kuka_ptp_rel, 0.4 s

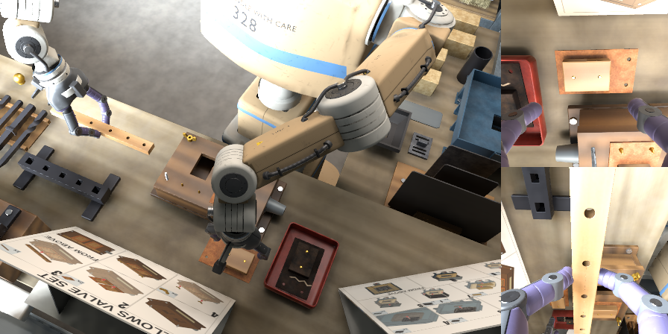R joints 121 32 -124 88 -56 38 -36, 443 -220 202, -5 34 -94, -99 -13 1, 17, tips 0 -16 145, 0 17 146. L joints 106 0 -132 57 -63 39 -111, 479 161 106, -10 -2 -100, 16 -99 0, 85, tips 0 51 146, 0 -50 147. Torso joints 498. Base. Camera 735 312 984, -43 -23 -87, -53 85 4

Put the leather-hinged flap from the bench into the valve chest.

R: PTP_REL {A1 -0.04, A2 0.06, A3 0.01, A4 0.09, A5 0.03, A6 -0.09, A7 0.03}
R: GRIP(1.9)
L: PTP_REL {A1 -4.94, A2 -1.67, A3 -0.18, A4 -4.59, A5 0.80, A6 -1.93, A7 -2.04}
L: GRIP(84.7)
